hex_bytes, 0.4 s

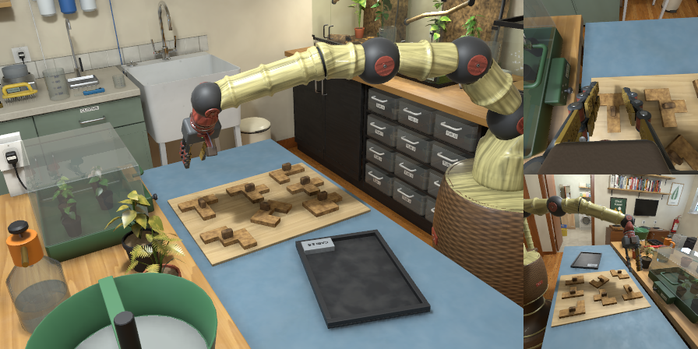R -229 555 1257, -29 77 56, 89 0 45, 40. Base. Camera 1524, -3 44 90, 100 6 0

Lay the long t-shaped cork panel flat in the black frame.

6D27FC96B800800800B22800800800
